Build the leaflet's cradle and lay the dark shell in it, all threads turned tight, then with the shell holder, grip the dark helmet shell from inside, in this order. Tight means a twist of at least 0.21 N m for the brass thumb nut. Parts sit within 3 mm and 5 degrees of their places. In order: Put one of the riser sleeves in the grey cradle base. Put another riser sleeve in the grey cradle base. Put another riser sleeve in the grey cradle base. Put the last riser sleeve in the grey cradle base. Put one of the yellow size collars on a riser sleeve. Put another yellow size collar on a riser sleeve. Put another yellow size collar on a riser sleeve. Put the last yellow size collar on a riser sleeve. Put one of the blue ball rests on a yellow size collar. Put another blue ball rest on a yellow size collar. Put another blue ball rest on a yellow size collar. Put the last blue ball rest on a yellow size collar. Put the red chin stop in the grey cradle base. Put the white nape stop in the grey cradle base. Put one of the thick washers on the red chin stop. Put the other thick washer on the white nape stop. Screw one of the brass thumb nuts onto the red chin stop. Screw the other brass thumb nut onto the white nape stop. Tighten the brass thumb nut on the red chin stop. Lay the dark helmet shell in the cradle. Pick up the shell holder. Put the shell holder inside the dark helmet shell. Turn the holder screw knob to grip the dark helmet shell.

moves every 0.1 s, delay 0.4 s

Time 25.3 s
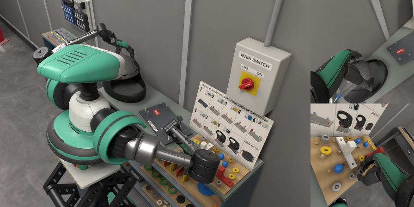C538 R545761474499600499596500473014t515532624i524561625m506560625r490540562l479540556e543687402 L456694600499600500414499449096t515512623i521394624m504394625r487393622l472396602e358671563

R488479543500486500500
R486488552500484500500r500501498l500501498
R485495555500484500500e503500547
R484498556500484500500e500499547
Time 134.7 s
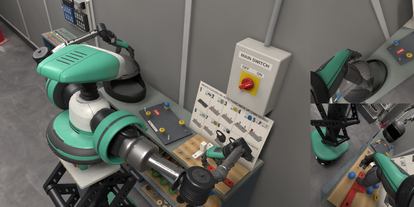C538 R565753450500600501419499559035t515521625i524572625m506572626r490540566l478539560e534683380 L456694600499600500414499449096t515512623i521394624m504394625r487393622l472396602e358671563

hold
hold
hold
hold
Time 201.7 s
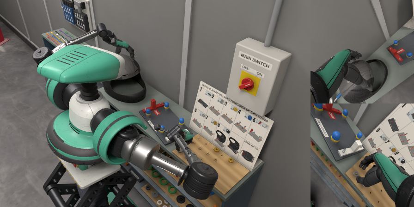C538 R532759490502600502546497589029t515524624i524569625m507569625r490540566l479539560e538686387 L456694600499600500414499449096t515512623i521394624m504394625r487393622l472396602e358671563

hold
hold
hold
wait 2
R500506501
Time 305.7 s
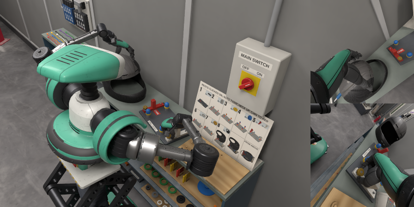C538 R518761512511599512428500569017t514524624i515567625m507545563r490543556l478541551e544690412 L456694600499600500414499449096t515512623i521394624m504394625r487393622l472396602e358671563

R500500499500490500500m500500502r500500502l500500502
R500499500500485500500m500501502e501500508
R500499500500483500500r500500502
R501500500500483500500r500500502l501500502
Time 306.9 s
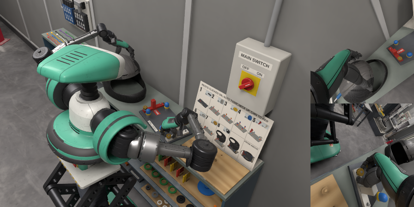C538 R518761512504599517404500527018t515524624i515570625m506544574r490540566l479539559e544693420 L456694600499600500414499449096t515512623i521394624m504394625r487393622l472396602e358671563

hold
hold
R500501500501500499500t500505500i500495500
R500502500e501496499
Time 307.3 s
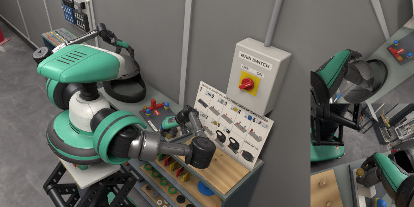C538 R518761512502599516401500515018t515524624i515570625m506544574r490540566l479539559e544693423 L456694600499600500414499449096t515512623i521394624m504394625r487393622l472396602e358671563

Ri500495500
Rt500499500i500495500
Rt501507498i501493498
R500500499500502500500t502520494i503482493m500500497r500500497l500500498
R500500499500509500500t504531489i505472488
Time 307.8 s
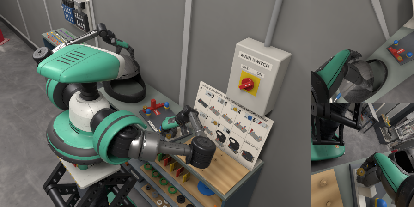C538 R518761512503598517401500515013t515527624i515566626m506544574r490540566l479539559e544692423 L456694600499600500414499449096t515512623i521394624m504394625r487393622l472396602e358671563

R500499499500516500500t504533487i505470486m500500497r500500497l501500497
R499499499500520500500t505535485i506467484m500500497r500500497
R499499499500519500500t506534485m500500497l501501498
R499499499500512500500m500500497r500500497l500500498
R499499498500505500500i505468484m500500497l500500498
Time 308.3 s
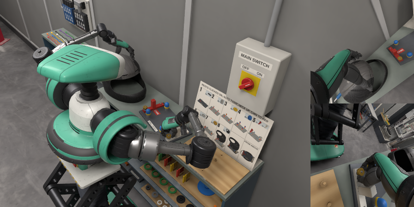C538 R518761512505598517403500524009t514529624i515563625m506544572r490540563l479539558e544692420 L456694600499600500414499449096t515512623i521394624m504394625r487393622l472396602e358671563

Rt509534485m500500497r500501497l500500498
hold
R499499498500501500500t510533485m500500497r500501498l500501498
R499499499500506500500
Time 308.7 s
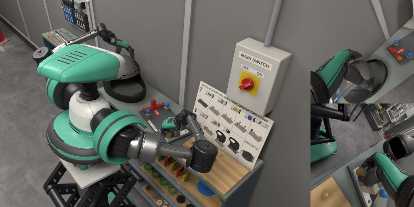C538 R518761512508598516410500544008t511530623i517563625m506544568r490540560l479540555e544692417 L456694600499600500414499449096t515512623i521394624m504394625r487393622l472396602e358671563

R498499499500511500500
R498498498500514500500t511533485m500501498r500501499l500501499
R498498498500514500500
R498498498500509500500
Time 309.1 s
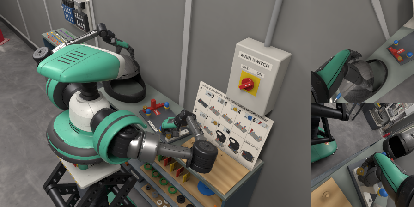C538 R518762512509598515412500547007t511531623i516562625m506544564r490541558l478541552e544692416 L456694600499600500414499449096t515512623i521394624m504394625r487393622l472396602e358671563

Rt513533485r500501499
hold
hold
R498498498500506500500e501494498
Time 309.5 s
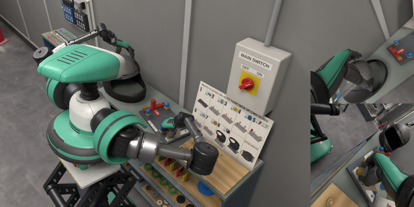C538 R518762512511598514421501561008t510531623i516562625m506545562r490542557l478542551e544691413 L456694600499600500414499449096t515512623i521394624m504394625r487393622l472396602e358671563

R498498498500511501500
R498498498500509501500t514534484i506469485r499501500
hold
hold
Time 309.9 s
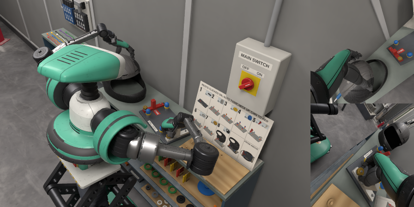C538 R518762512512598514423501564008t510531623i516562625m506545562r490542556l478542551e544690413 L456694600499600500414499449096t515512623i521394624m504394625r487393622l472396602e358671563

hold
Rt508518494i503484494
Rt499500500i500499500
Rt500499500i500501500
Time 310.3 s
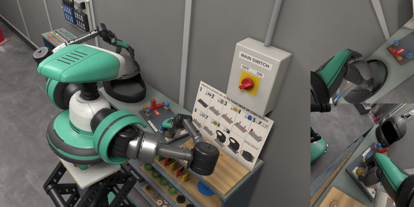C538 R519761512512598513428500569008t511531623i515562624m506545562r490543556l478542551e544689412 L456694600499600500414499449096t515512623i521394624m504394625r487393622l472396602e358671563

Rt501499500i500501500
R498499499t502499500i500501500
Rt502499500i500502500
Rt504495500i500505500m500499504r500498503l501498502
Rt506496500i500505500m500498507r500499503l501498503
Rt506497500i500503500m500499508r500498506l501498505
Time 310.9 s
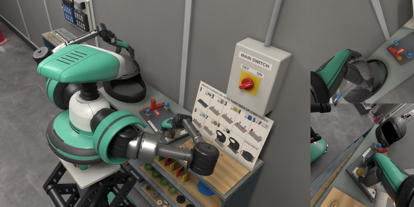C538 R518761512512598513428500569013t509527624i515565625m506545562r490543556l478542551e544689412 L456694600499600500414499449096t515512623i521394624m504394625r487393622l472396602e358671563

Rt503500500m500500506r500500504l500499504
R501500500500497499500t500501500m500500505r500500502
R501500499499490499500t499501501m500500502r500500502l500500502
R500500499499484500500m500500502r500500502
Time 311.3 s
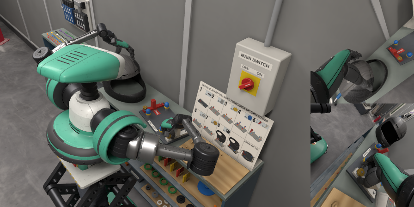C538 R518761512512598512428500569018t514523624i515570625m506543567r490542559l479540554e544689412 L456694600499600500414499449096t515512623i521394624m504394625r487393622l472396602e358671563

R500499500500482500500l501500502
R500499500500482500500r500500502
R500499500500483500500
R500500500500483501500m500500501l500500501
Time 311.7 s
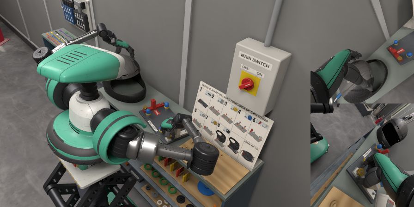C538 R518761512512598513422501562018t515523624i515570625m507543573r490541563l478539557e544690414 L456694600499600500414499449096t515512623i521394624m504394625r487393622l472396602e358671563

R500500500500482500500r500499501
R501500499500482500500e500500514
R500500500500483500500
R500500500500483500500
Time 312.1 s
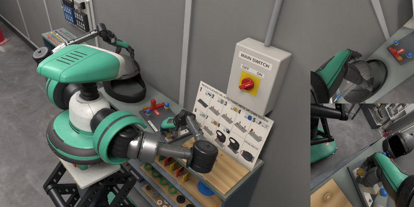C538 R518761512508598516409501541018t515524625i515570625m507543574r490541565l479539559e544692418 L456694600499600500414499449096t515512623i521394624m504394625r487393622l472396602e358671563

R500500500500482500500
R501500500499486500500
R500499500
hold
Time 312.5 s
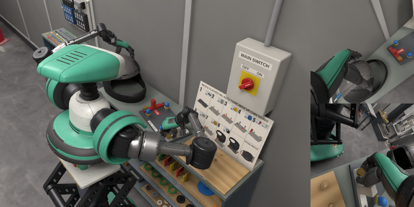C538 R518761512503598518401500516018t515524625i515570625m507543574r490540566l478539560e544692424 L456694600499600500414499449096t515512623i521394624m504394625r487393622l472396602e358671563

hold
hold
R501500499t500506500i500497501
hold
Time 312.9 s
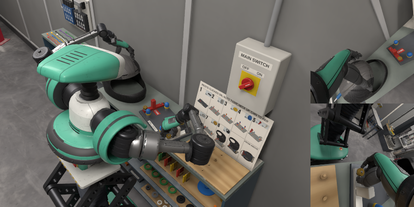C538 R518761512500599517400500500018t515524625i515570625m507543574r490540566l478539560e543693427 L456694600499600500414499449096t515512623i521394624m504394625r487393622l472396602e358671563

R501500500500499500500t500506500i500495500
R500500500t500500499i500493499
Ri500493499
R499500500500502500500t501509498i501493498
R500500500500509500500t502525493i503481494m500500497r500500498l501501498
